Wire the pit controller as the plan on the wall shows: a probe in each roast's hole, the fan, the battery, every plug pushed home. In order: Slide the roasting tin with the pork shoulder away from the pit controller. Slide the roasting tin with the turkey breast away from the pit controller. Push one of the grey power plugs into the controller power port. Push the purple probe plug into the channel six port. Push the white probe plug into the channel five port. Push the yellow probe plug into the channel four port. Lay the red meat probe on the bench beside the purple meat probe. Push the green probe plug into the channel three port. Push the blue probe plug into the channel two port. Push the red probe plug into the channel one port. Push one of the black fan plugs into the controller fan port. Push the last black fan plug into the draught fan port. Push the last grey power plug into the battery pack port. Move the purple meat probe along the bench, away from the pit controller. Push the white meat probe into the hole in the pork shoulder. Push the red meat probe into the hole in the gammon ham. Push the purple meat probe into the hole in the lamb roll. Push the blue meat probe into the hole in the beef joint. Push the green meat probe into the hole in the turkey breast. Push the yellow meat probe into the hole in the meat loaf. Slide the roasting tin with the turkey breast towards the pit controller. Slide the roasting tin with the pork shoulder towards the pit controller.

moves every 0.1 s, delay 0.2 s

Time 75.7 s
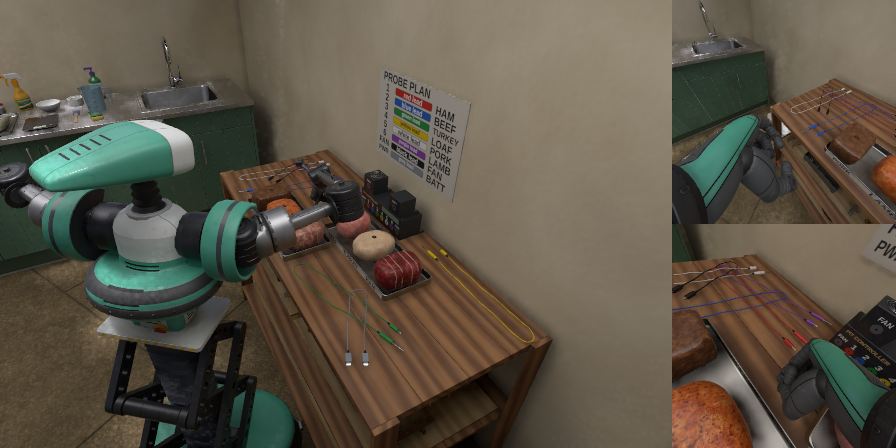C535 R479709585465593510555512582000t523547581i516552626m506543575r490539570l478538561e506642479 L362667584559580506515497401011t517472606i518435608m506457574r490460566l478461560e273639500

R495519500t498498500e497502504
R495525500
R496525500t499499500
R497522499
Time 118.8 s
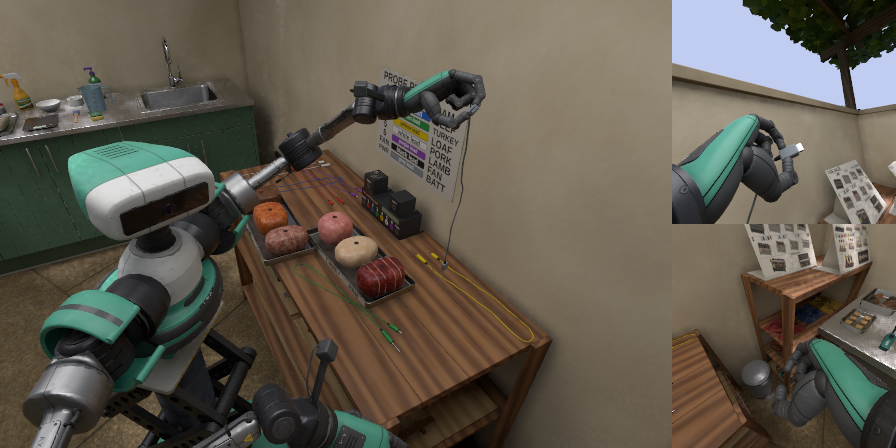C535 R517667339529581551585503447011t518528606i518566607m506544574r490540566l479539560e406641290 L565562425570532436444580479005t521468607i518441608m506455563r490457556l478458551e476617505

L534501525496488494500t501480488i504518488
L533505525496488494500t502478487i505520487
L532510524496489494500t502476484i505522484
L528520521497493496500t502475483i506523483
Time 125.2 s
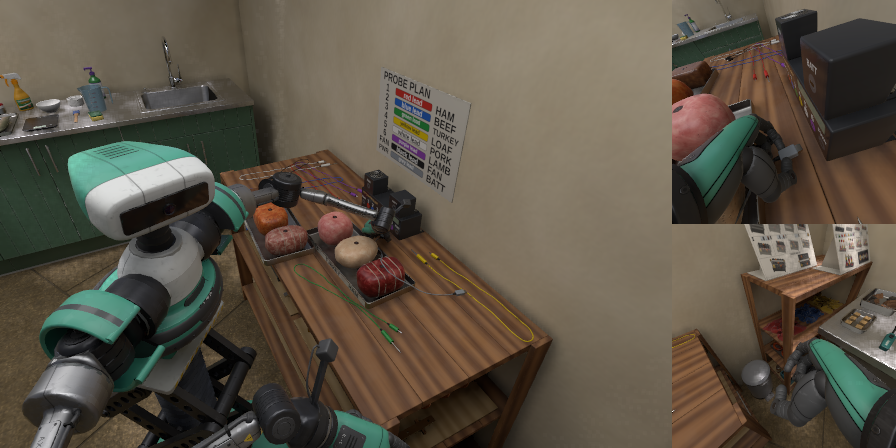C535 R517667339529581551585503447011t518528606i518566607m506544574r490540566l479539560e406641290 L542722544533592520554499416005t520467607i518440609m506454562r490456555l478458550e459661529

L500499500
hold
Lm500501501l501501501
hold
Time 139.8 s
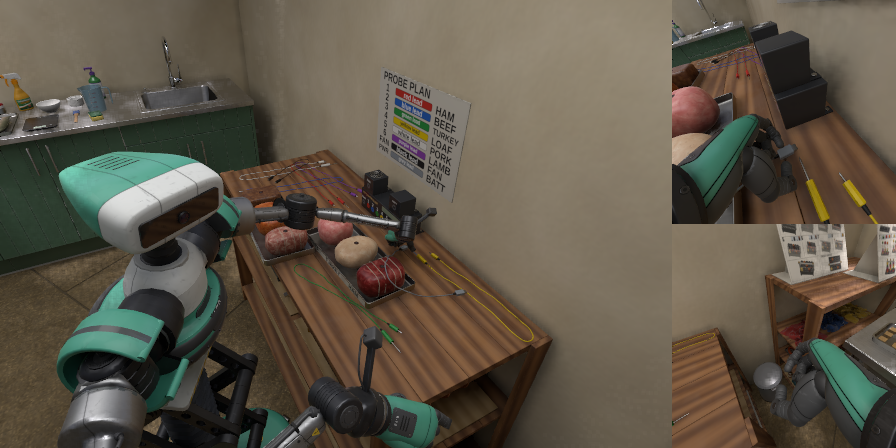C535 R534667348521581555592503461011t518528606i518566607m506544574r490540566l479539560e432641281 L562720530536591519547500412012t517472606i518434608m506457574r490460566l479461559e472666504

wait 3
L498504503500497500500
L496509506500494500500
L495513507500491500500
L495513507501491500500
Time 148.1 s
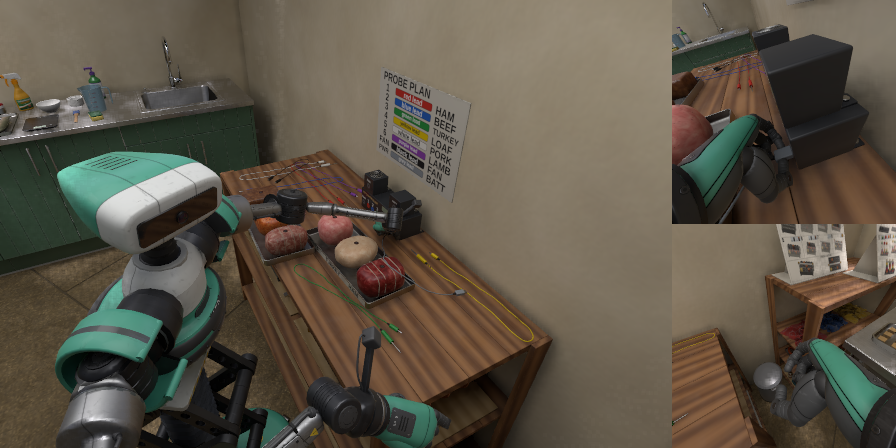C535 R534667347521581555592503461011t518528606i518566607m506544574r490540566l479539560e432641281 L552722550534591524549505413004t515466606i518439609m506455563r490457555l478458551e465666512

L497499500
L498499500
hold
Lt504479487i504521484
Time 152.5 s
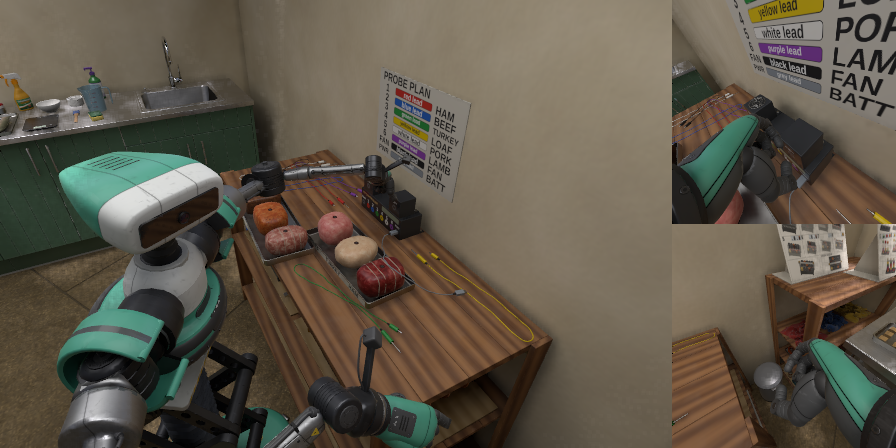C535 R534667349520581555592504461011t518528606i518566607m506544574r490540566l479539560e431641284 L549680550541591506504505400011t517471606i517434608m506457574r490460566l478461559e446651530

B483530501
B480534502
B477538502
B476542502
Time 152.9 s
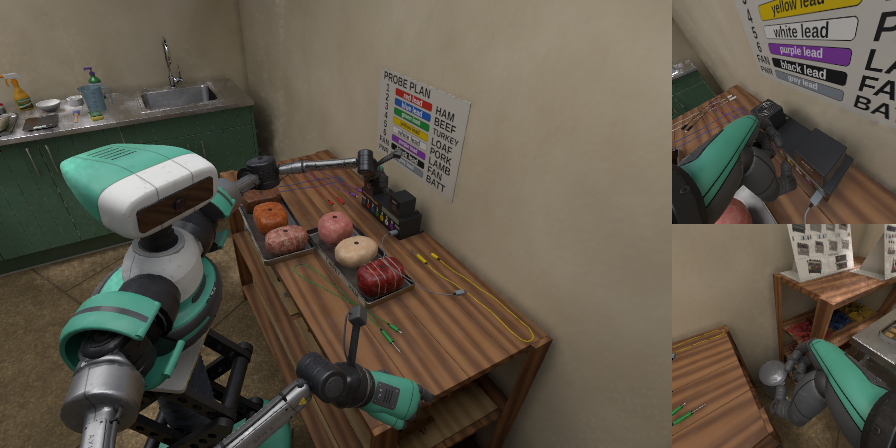C535 R527667362520581555592503461011t518528606i518566607m506544574r490540566l479539560e425641296 L542681563541591506505505400011t517471606i517434608m506457574r490460566l478461559e439651542

B474545502
B473546502
B472547502
B473546502
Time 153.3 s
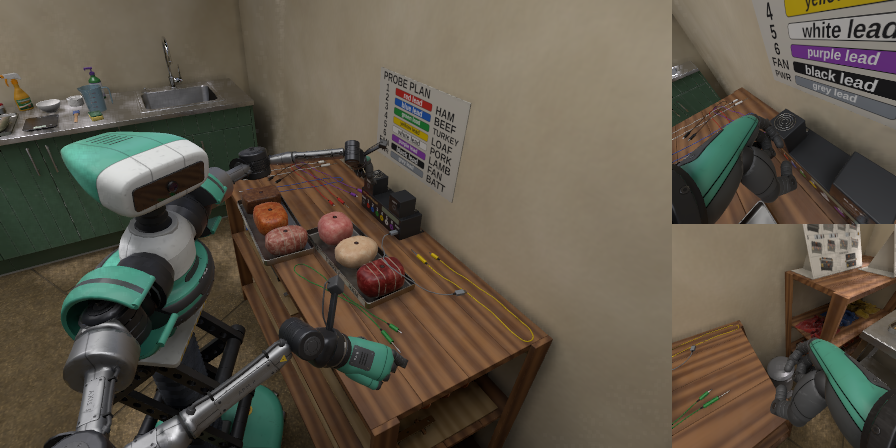C535 R518667381520581555592503462011t518528606i518566607m506544574r490540566l479539560e416641314 L532681583541591506505505400011t517471606i517434608m506457574r490460566l478461559e429651560

B474545502
B476542502
B477539501
B480535501
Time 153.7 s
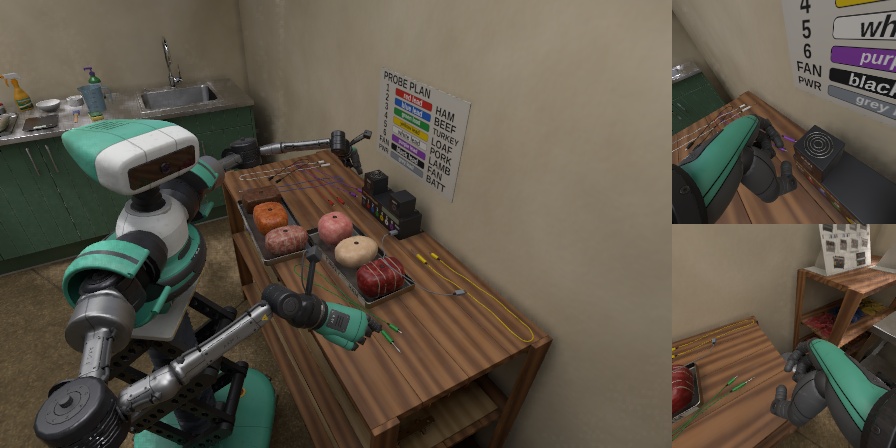C535 R508667401520581555593503462011t518528606i518566607m506544574r490540566l479539560e407641333 L521680602541591507506505400011t517471606i517434608m506457574r490460566l478461559e418651579

B482530501
B486524502
B489518501
B493512500
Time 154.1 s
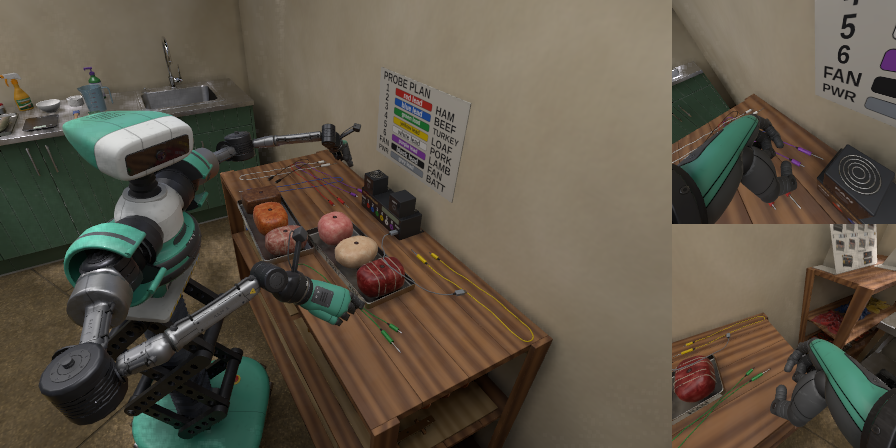C535 R501667414520581555593503463011t518528606i518566607m506544574r490540566l479539560e401641345 L513681616541591507506504400011t517471606i517434608m506457574r490460566l478461559e411651592

B496506500
hold
hold
hold
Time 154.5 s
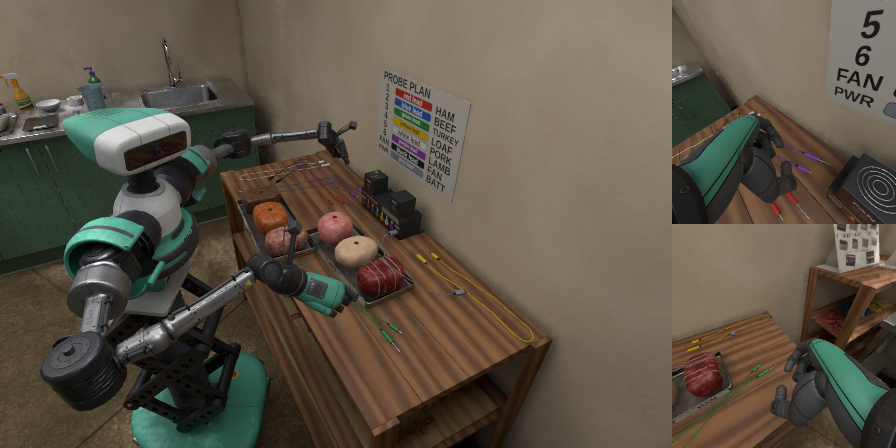C535 R500667417519581555593503463011t518528606i518566607m506544574r490540566l479539560e399641349 L511681619541591507506505400011t517471606i517434608m506457574r490460566l478461559e409651596

hold
hold
L500504502500504500500
L500509502500509500500
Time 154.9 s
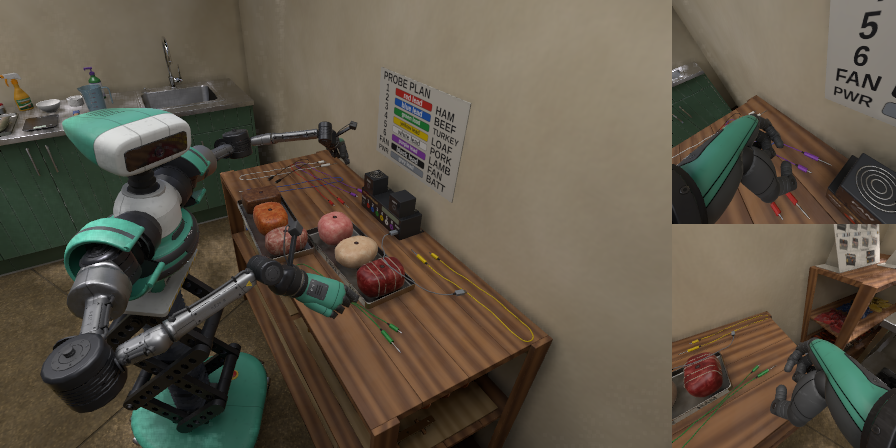C535 R500667417519581555593503463011t518528606i518566607m506544574r490540566l479539560e399641349 L511680619541591507506505400011t517471606i517434608m506457574r490460566l478461559e409651595

L500514504500514500500
L500516505500517500500
L501518506500519500500
L501519506500519499500
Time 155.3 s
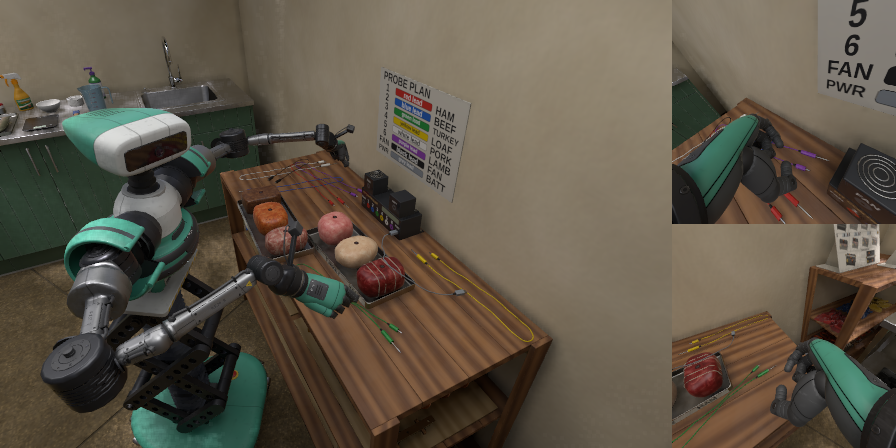C535 R500667417519581555593503463011t518528606i518566607m506544574r490540566l479539560e399641349 L512686620541591500489505401011t517471606i517434608m506457574r490460566l478461559e404651598

L501519506500519499500
L500519506500519500500
L501518505500519500500
L501518505500519500500
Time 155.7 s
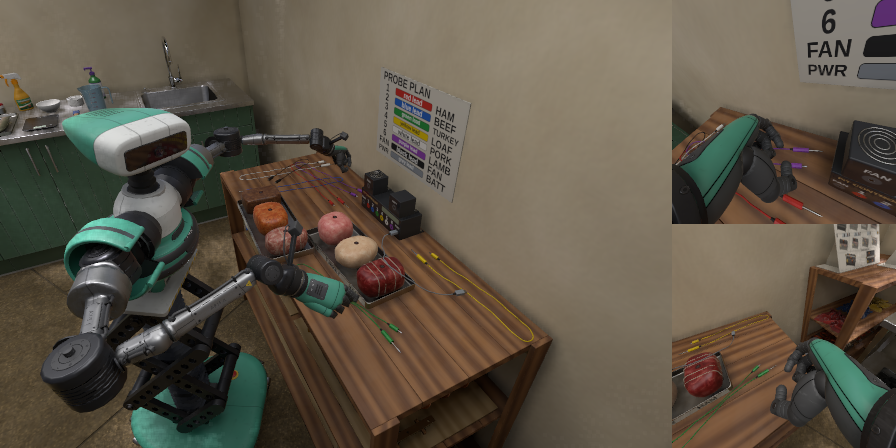C535 R500667417519581555593503463011t518528606i518566607m506544574r490540566l479539560e399641349 L512694622540591489463505407011t517471606i517434608m506457574r490460566l478461559e398651599

L501519505500519500500
L501519505500519499500
L501520505500519499500
L501522505500517499500
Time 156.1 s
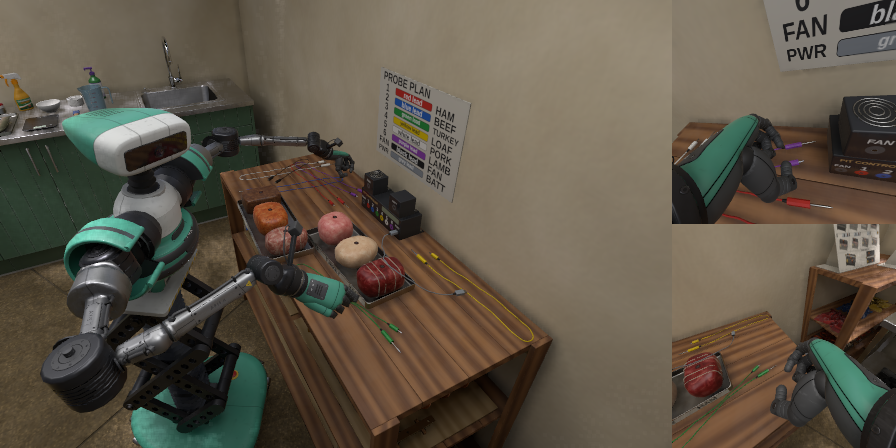C535 R500667417519581555593503463011t518528606i518566607m506544574r490540566l479539560e399641349 L513701623535591479440505420011t517471606i517434608m506457574r490460566l478461559e397651600

L501529504500511500500
L501535503
L501533502
L500526502
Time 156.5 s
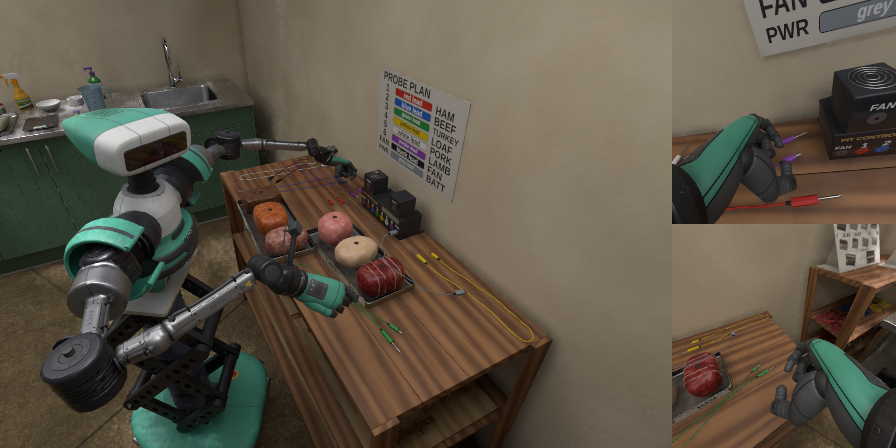C535 R500667417519581555593503463011t518528606i518566607m506544574r490540566l479539560e399641349 L513713625531591473427505431011t517471606i517434608m506457574r490460566l478461559e399655599

L499514501
hold
hold
hold
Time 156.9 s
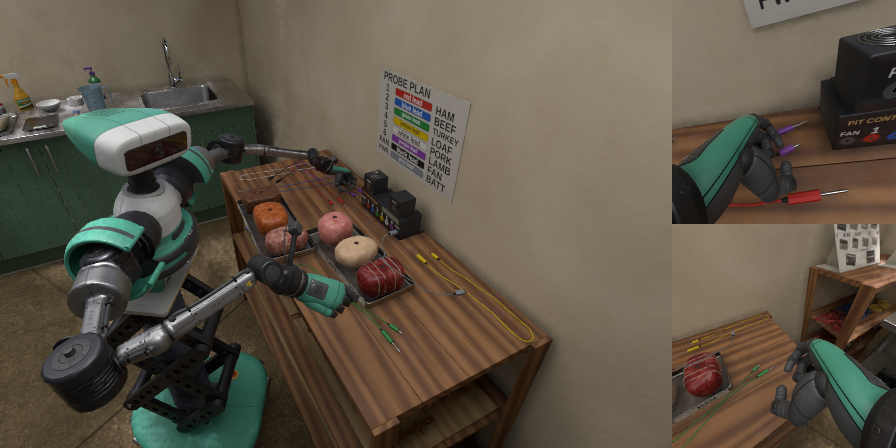C535 R500667417519581555593503463011t518528606i518566607m506544574r490540566l479539560e399641349 L513720625531591473427505431011t517471606i517434608m506457574r490460566l478461559e401657598

L500505509500498500500
L501510517500496499500
L501516520500496499500
L501517517500497500500
L505515507
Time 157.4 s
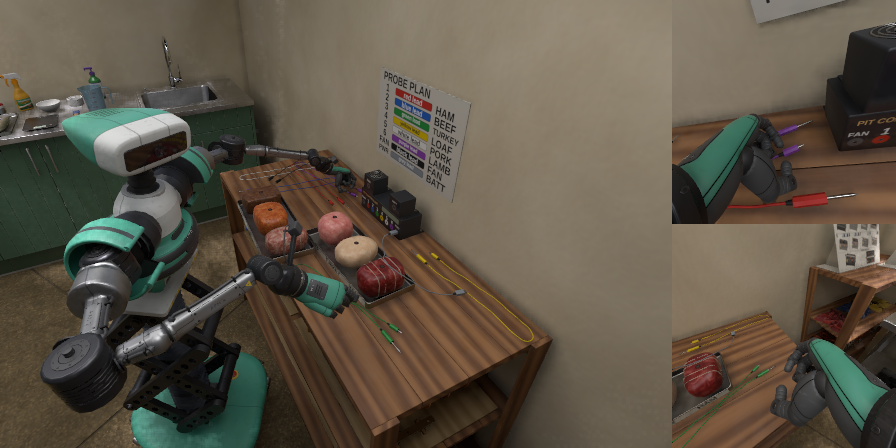C535 R500667417519581555593503463011t518528606i518566607m506544574r490540566l479539560e399641349 L513722629533591475430505429011t517471606i517434608m506457574r490460566l478461559e403659597

L509510496501499500500
L511506490e509501496
L509503491
hold
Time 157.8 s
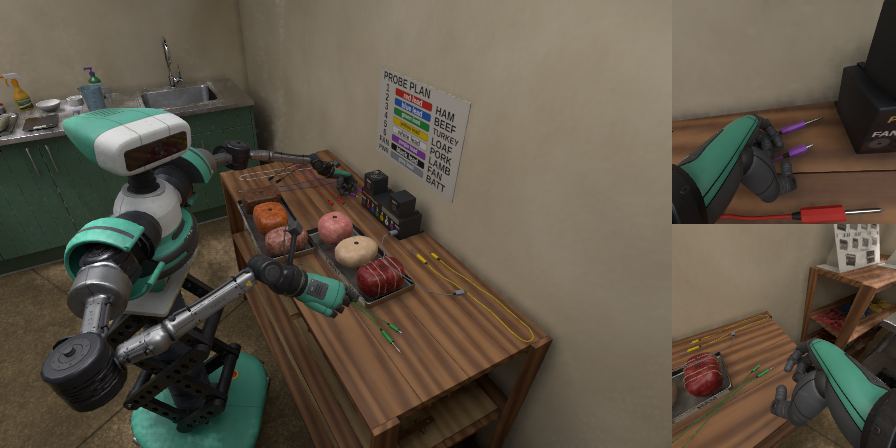C535 R500667417519581555593503463011t518528606i518566607m506544574r490540566l479539560e399641349 L515728631533591476431505428011t517471606i517434608m506457574r490460566l478461559e408662594

L502502498t500501501
hold
hold
hold
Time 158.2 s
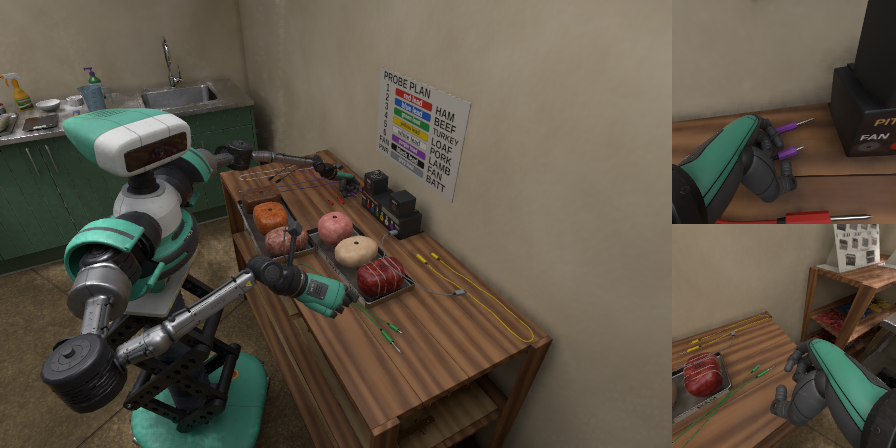C535 R500667417519581555593503463011t518528606i518566607m506544574r490540566l479539560e399641349 L517728629533591476431506427011t517471606i517434608m506457574r490460566l478461559e409662594

Lt500496501i501505500
hold
Li501505500
Li501505500
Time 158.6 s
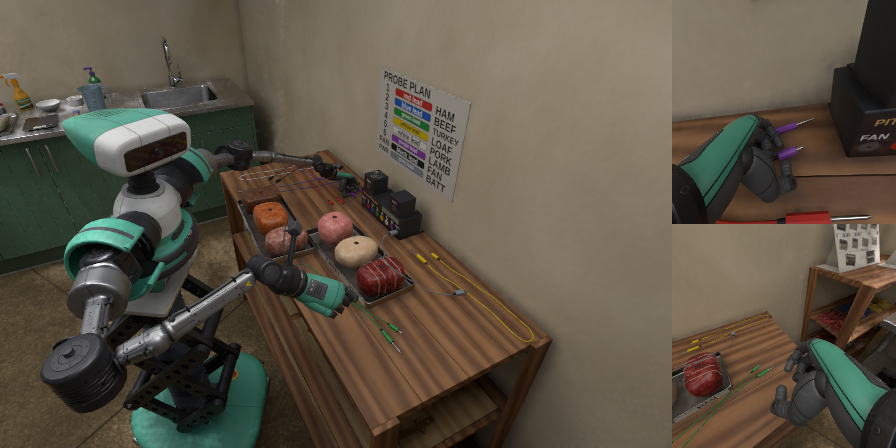C535 R500667417519581555593503463011t518528606i518566607m506544574r490540566l479539560e399641349 L517728629533591476431506427008t518470606i518436608m506457574r490460566l478461559e409662594

Lt499499500i500505500
Lt499498500i500505500
Lt500501500i500501499
Lt501492496i502509494m500500499r500500499l501499499
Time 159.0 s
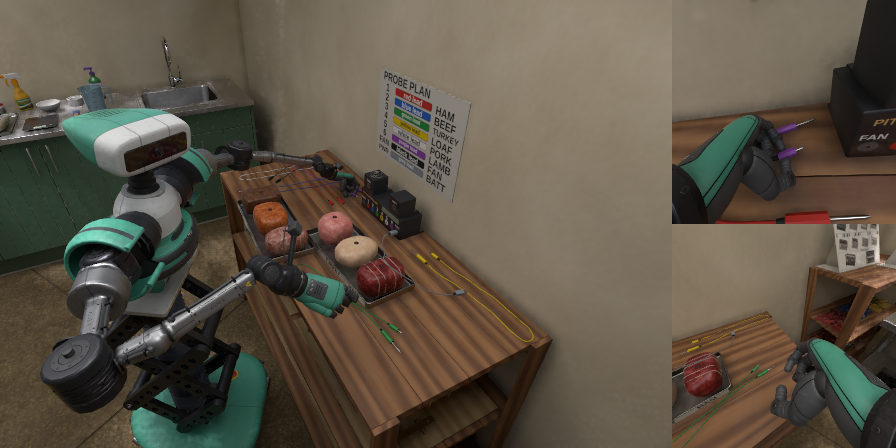C535 R500667417519581555593503463011t518528606i518566607m506544574r490540566l479539560e399641349 L517728629533591476431506427003t518467606i518442608m506457574r490460566l478461559e409662594

Lt502483490i504516488m500500497r500500497l501499498
Lt503476485i505521484l501500497
L499497500t503478486i505520485m500500497r500500497l501500497
L500491501t502477486i505522485m500500497r500500497
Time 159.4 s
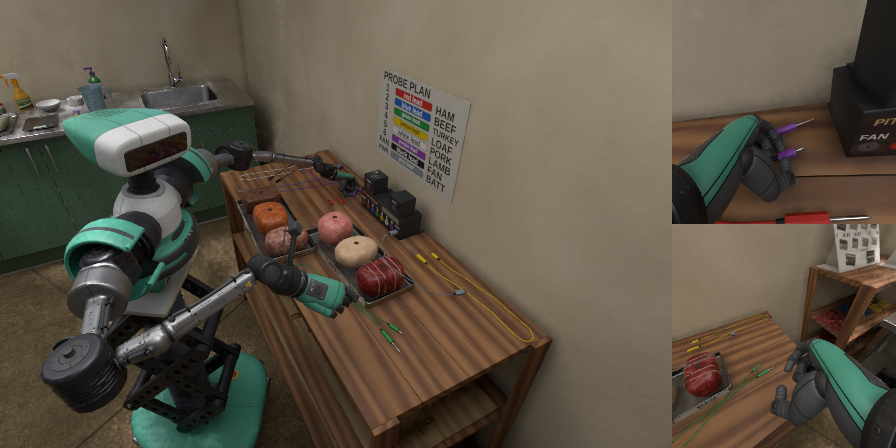C535 R500667417519581555593503463011t518528606i518566607m506544574r490540566l479539560e399641349 L517728629533591476431506427000t518465605i519444607m506456572r490460564l479461558e409662594

L500481500t502479487i505521486m500500497r500500497l500500498
L499471497t501483490i504518489m500500497r500500497l500500498
L498465493499497500500t501487492i503514491m500500497r500500497l500500498
L498466489497492501500t500490494i502511493m500500497l500499498
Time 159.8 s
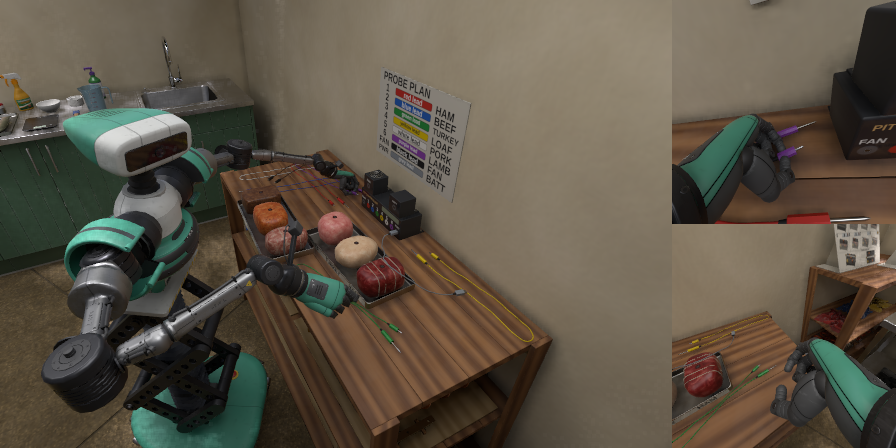C535 R500667417519581555593503463011t518528606i518566607m506544574r490540566l479539560e399641349 L517724629533591476431506427000t518465606i519444608m507456568r490460561l479461555e406659595

L498471486495488501500t501489494i503512493m500500497r500499497l500499498
L498476484494485501500t501486492i502514491m500500497
L498479484494483501500t502483490i502516489m500499498l500499499
L498480484494482501500t502481488i504518487r499499499l500499499
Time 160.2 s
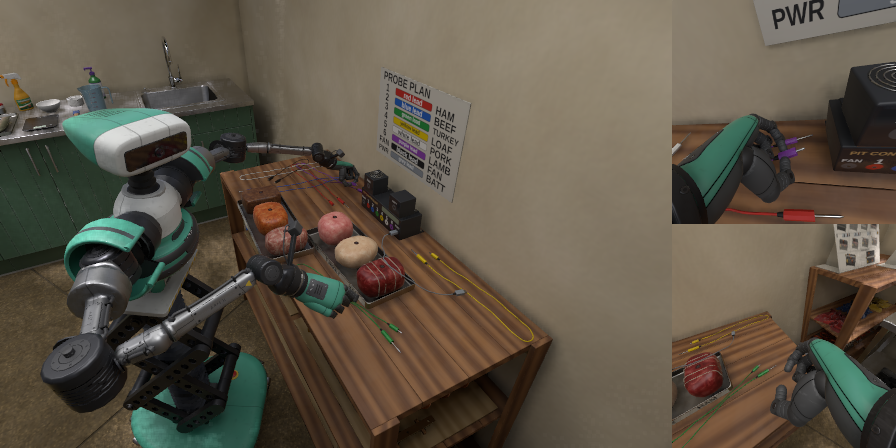C535 R500667417519581555593503463011t518528606i518566607m506544574r490540566l479539560e399641349 L517711624536590476441502419000t517465606i518444608m507456565r491460557l479460552e402655598

L498479483494482501500t503479486i505520485m500499499
L497479483494482501500t503477484i505522483r499498499l500499499
L497480483494482502500
L498480483494482502500
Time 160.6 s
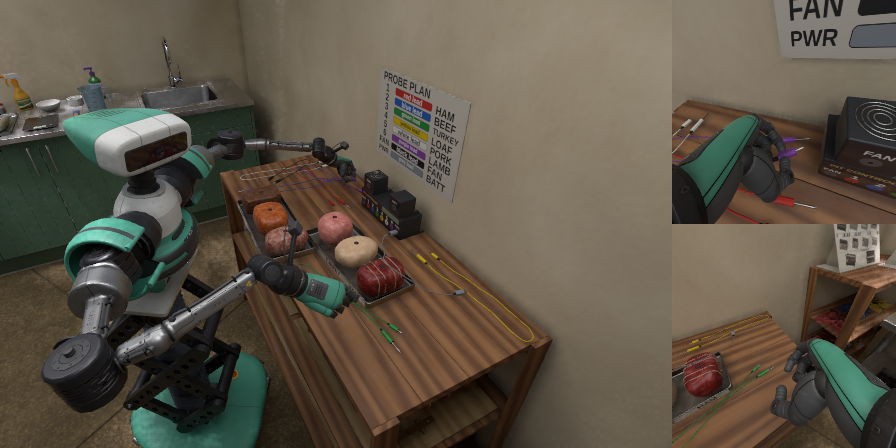C535 R500667417519581555593503463011t518528606i518566607m506544574r490540566l479539560e399641349 L516702618541589478463494407000t518465606i519444608m507455563r490459556l478459551e402653598

L498480483494482501500
L498480483494482501500
L497480483494482502500
L498480482494482502500
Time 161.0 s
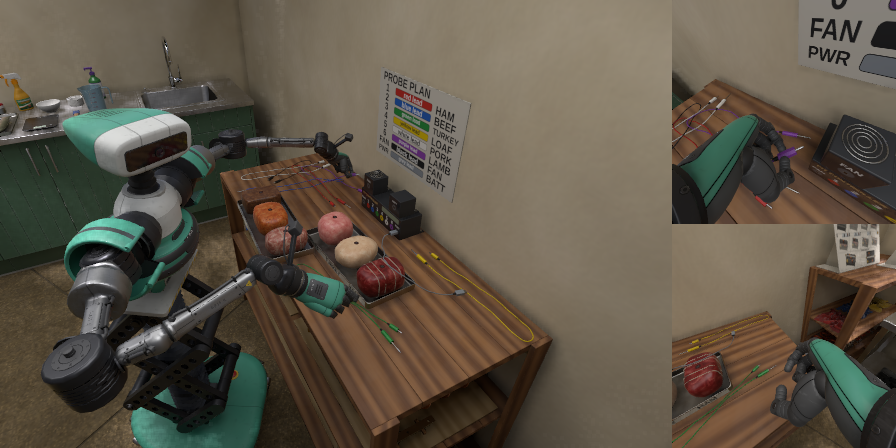C535 R500667417519581555593503463011t518528606i518566607m506544574r490540566l479539560e399641349 L515694612545587482488486402000t518465606i519444608m507455562r490457556l478458550e405652597

L498480482494483502500e516496493
L499480482494483501500
L499482485494484501500
L498487488495487501500
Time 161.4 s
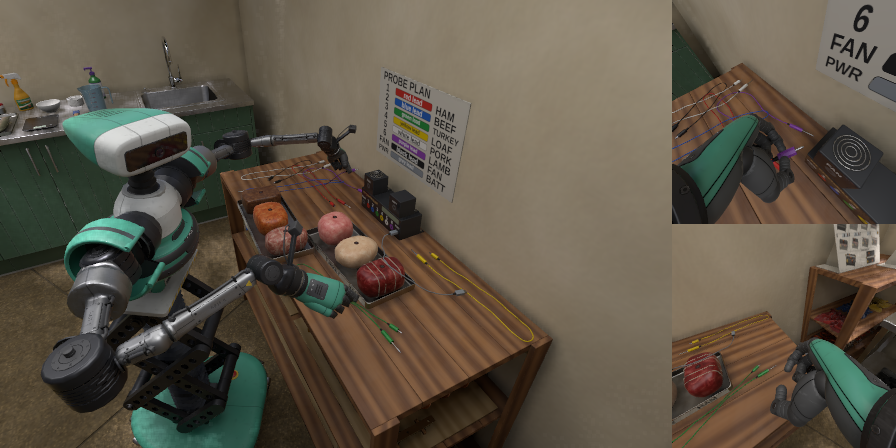C535 R500667417519581555593503463011t518528606i518566607m506544574r490540566l479539560e399641349 L514686605548587487513478403000t518464606i519444608m507455562r490457556l478458550e411651595

L499492492497492501500
L500496496t502481488i504519486
Lt502485491i503516489m500499498r500499499l500499499
Lt501489494i502512493
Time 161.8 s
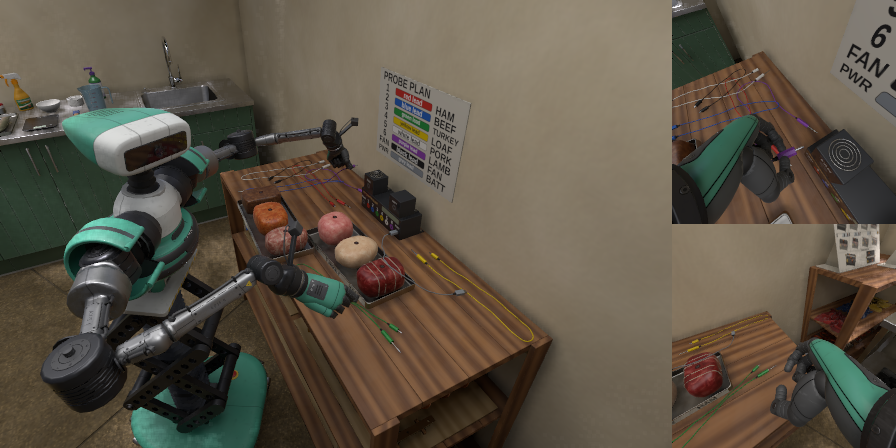C535 R500667417519581555593503463011t518528606i518566607m506544574r490540566l479539560e399641349 L514681601549586490528473408000t518464606i519444608m507455562r490457556l478458550e415651593

Lt501490494i502511493m500500499
Lm500500501l500501501
hold
hold
